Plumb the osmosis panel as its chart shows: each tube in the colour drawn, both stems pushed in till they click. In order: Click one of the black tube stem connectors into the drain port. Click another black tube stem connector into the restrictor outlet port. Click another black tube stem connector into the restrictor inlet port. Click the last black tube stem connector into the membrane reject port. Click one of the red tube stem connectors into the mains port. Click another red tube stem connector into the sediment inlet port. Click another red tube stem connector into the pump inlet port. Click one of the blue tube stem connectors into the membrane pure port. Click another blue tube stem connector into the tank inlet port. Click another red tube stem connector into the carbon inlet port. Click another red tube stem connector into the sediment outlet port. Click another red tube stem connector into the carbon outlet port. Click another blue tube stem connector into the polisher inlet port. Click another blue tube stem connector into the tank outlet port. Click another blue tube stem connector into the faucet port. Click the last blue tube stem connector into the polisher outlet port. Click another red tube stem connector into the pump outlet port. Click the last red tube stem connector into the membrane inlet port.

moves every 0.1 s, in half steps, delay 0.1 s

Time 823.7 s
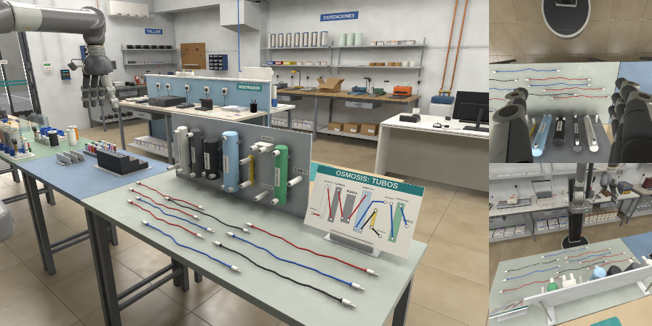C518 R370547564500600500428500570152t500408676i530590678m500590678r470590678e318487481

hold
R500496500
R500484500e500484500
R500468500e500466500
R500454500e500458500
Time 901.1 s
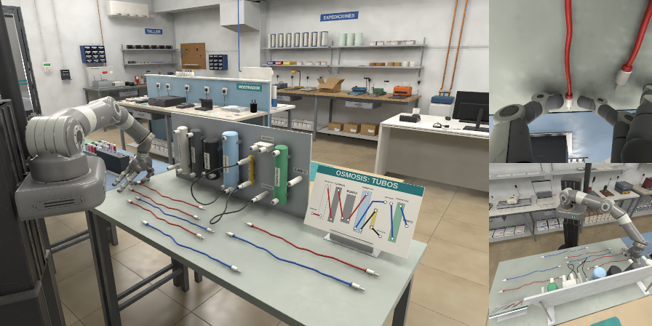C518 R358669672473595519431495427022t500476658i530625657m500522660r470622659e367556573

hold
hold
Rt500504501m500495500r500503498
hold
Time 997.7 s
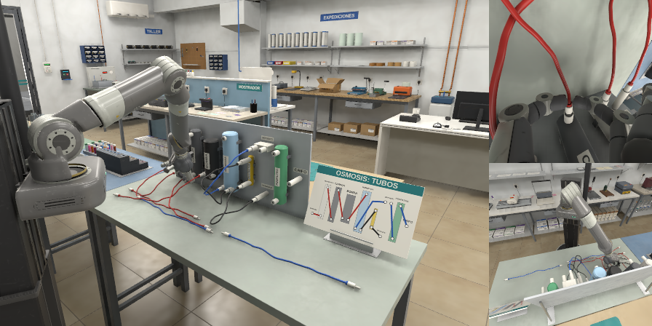C518 R424651641490585551431457558007t500484658i530624657m500514660r470625656e437521537

Rt500503500m500495500
Rt500504500m500495500
Rt500504500m500495500
Rt500505500m500494500
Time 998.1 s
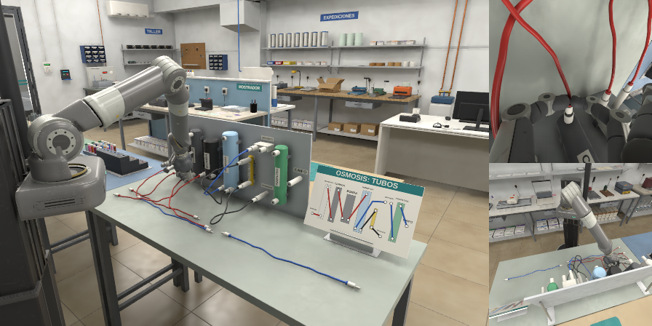C518 R424651641490585551431457558000t500487658i530624657m500509660r470625657e437521537

Rt500501499m500498499
Rt500507495i500497503m500488493r500498502
Rt500513491i500493506m500480486r500494505
Rt500516489i500493506m500475482r500491508
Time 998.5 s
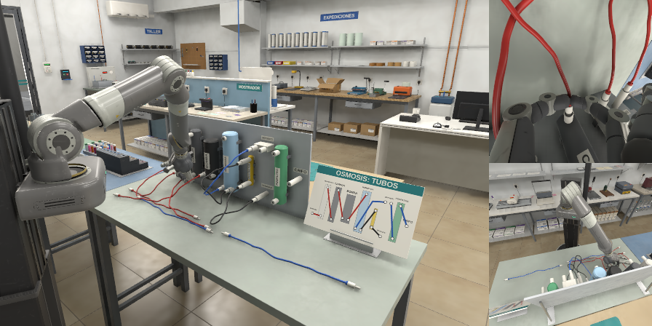C518 R424650641490585551431457558000t500487659i530624658m500508662r470625657e437520537

R502500501t500516489i500492506r500492507
R503500502i500492506r500492506
R506500506i500492506r500492506
R509500508i500492505r500494504
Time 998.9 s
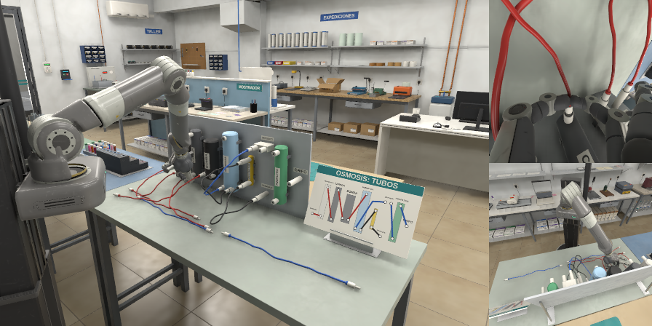C518 R424651641490585551431457558000t500488659i530614665m500508661r470615666e437521537

R513498513i500492505
R516498516i500492505
R519498518501500498500i500492505r500502499
R522498522
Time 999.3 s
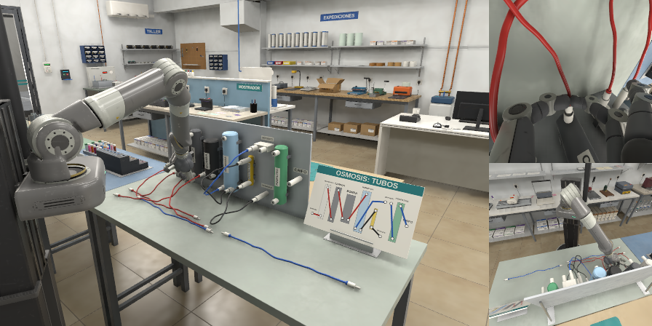C518 R424651642490586550431457558000t500488659i530605672m500508661r470605672e439523537

R525496524i500497501
R527496525i500499500
Ri500499500
Ri500497501
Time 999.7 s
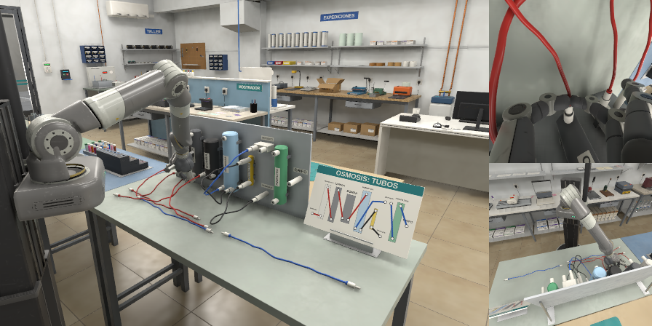C518 R425651642490586550431458559000t500488658i530599675m500508661r470606671e439524537

Ri500496501
Ri500497501
R527496525
R528496528
R529496529
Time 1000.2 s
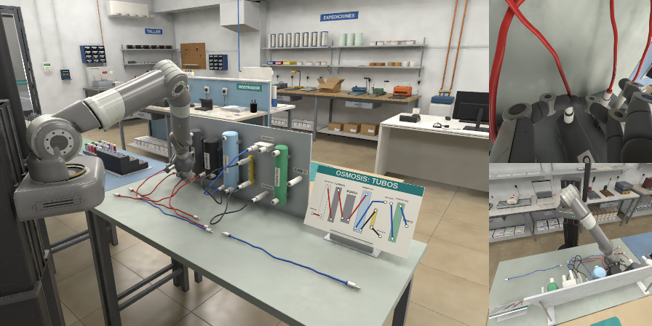C518 R425650643490586550431458559000t500488658i530595676m500508661r470607671e439524537

R525498524
R525496524
R524498526
R524500526
hold
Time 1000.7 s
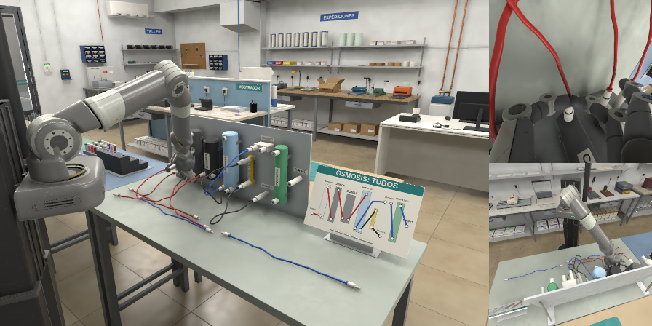C518 R425650643490586550431458559000t500488658i530595676m500508661r470607671e440524537

R525502524
hold
R528500524
hold
R525500524
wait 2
R519500518t500512492i500503499m500479486r500503498
R513500513t500500497i500513493m500496494r500505496
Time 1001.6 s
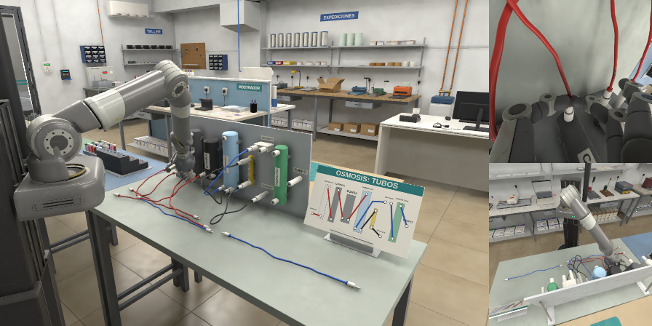C518 R425650643490586550431458559000t500488658i530595676m500509661r470607671e440524537

R508500507t500485500i500521488m500515498r500513490
R502500501t500479501i500517490m500523500
R500500500t500477502i500516489m500524502r500512491
R496500495t500481501i500511491m500513501
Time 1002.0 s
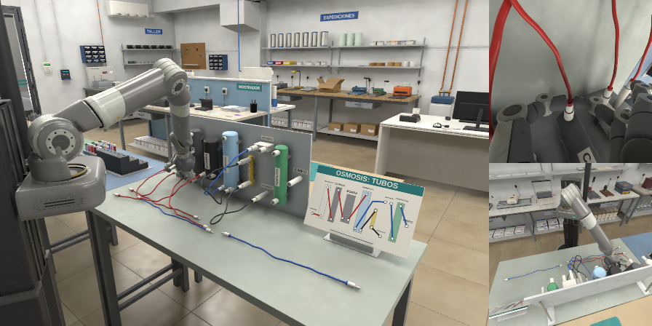C518 R426650643491585551431458558018t500479657i530613666m500519659r470613667e438522537

R491492481t500486500m500504500
R483484462497506501500t500490500r500505496
R474474445494516499500i500504496r500505496
R467468434490524497500t500497500
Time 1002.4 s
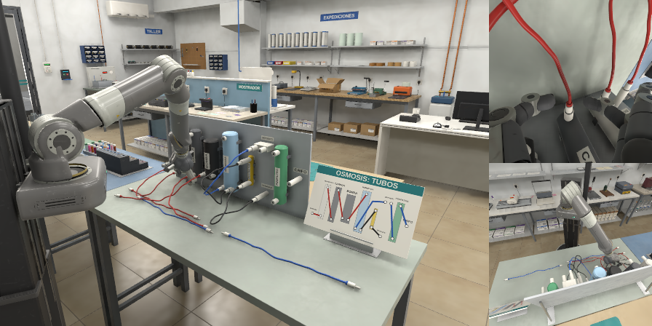C518 R424649640491586551431458559048t500461658i530621660m500532660r470621661e436518537

R464462432489530496500t500499500
R465462433488532497500t500503500i500503497
R468464432485534498500t500507500
R468466425482540499500t500507500
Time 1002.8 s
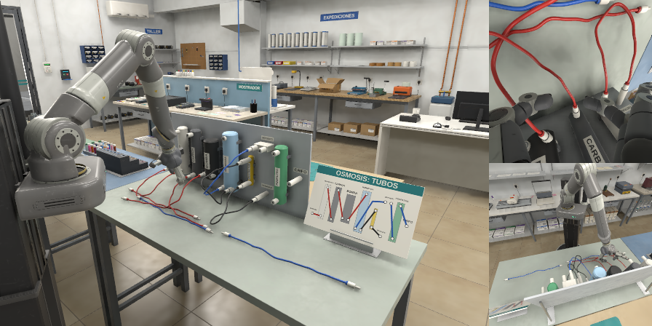C518 R416642625502589545444463574050t500459658i530621660m500532660r470624657e410497541

R465464419482546499500t500506500
R466466417481548500500i500503497
R471470415479548504500e455460466
R481476414480548507500e478466463
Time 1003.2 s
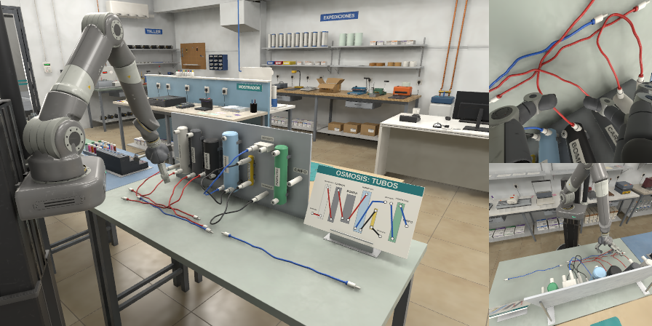C518 R410634608514594532472473592043t500466658i530620661m500532660r470625657e388484537

R488480414484548507500i500503497e485472466
R502490415486550508500
R523502418487550511500i500503497
R550524435488550512500i500507494
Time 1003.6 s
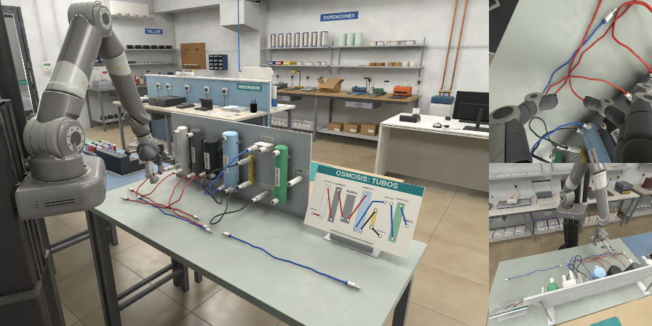C518 R408630589518597515510483598042t500467658i530618663m500532660r470625657e384477530

R569544455491550511500
R569566478491546511500i500508493
R561582492494542510500i500503497
R543586498499532506500
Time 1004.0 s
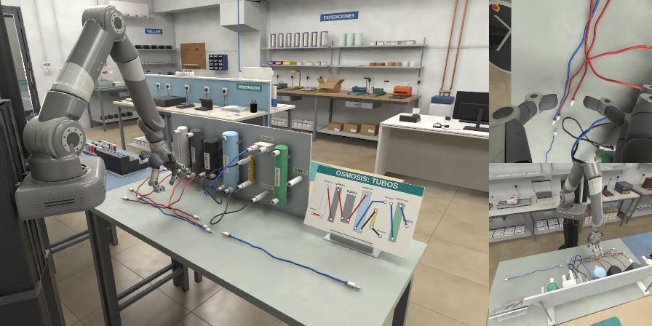C518 R420639579512599502546492588042t500467658i530624658m500532660r470625657e395483534

R526582499501520503500
R509562501502510501500
R502542501
R501520498
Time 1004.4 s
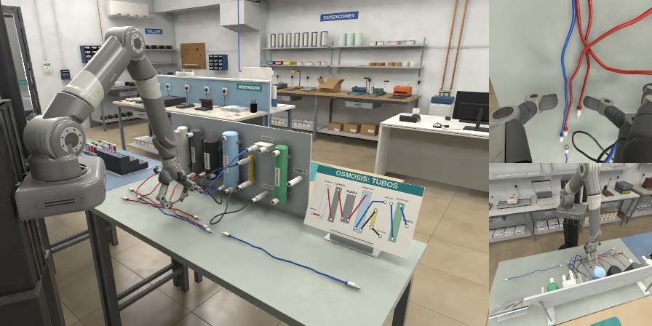C518 R427656578508600499562495579042t500467658i530625657m500532660r470625657e404496544

R501506498
hold
hold
hold
R500512496
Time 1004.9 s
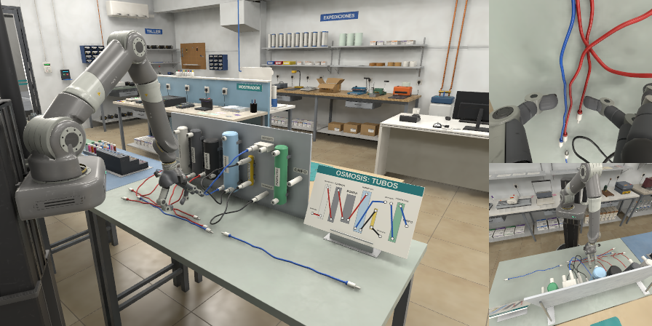C518 R427659578509600500562495579042t500467658i530625657m500532660r470625657e404498546

R502528492
R502542492
R501544494
R500534496
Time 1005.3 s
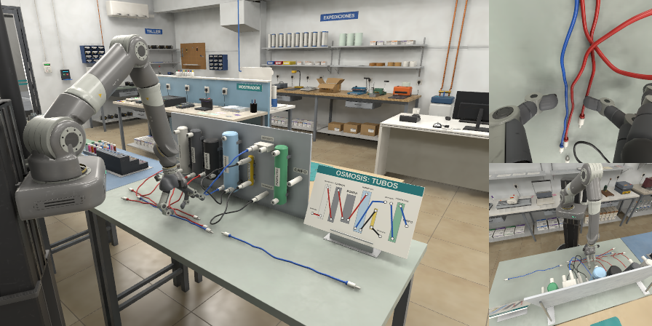C518 R428664577509600500562495579042t500467658i530625657m500532660r470625657e406502548

R498520496
R488510488
R478502478
R472500469
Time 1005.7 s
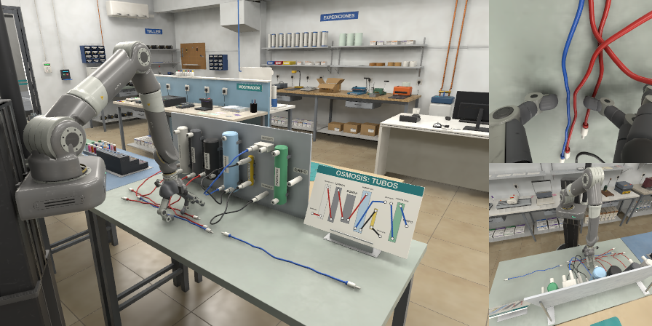C518 R427670576509600500561495579041t500467657i530625657m500532660r470625657e405506551

R467500466
R467500466t500498501
R467500466m500499500
R467502466
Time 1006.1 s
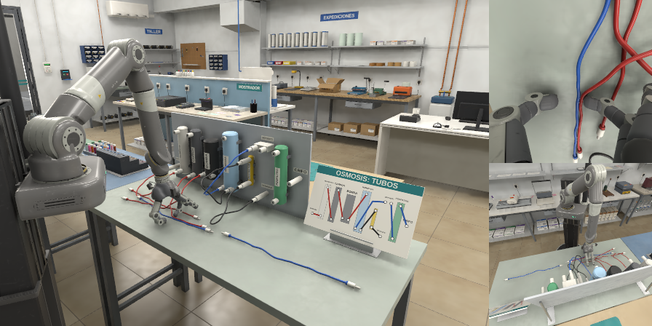C518 R420669569509600500561495579042t500467657i530625657m500532660r470625657e400504552

R466502463
R467502462
R468502460498500499500m500495499
R470502461m500489498
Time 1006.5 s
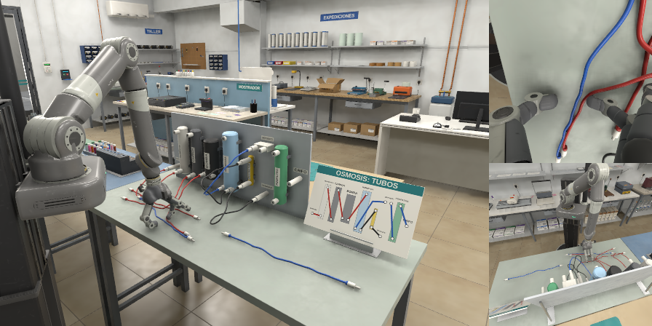C518 R413669563509600501561494579050t500467658i530625657m500540662r470625657e394503553

R475504464m500485496
R487502483m500488497
R495502492m500491497
Rm500499500
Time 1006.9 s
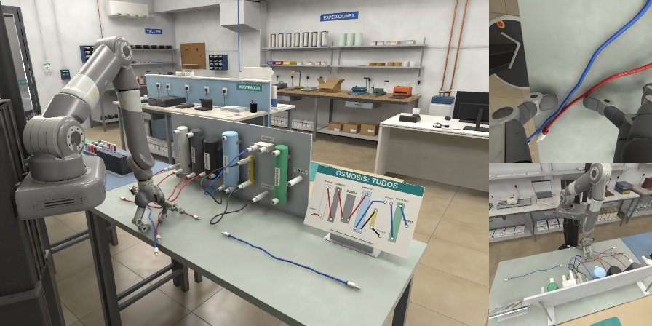C518 R408669557509600500561494579039t500467658i530625657m500529659r470625657e390502554

Rm500504501
hold
hold
Rm500502501
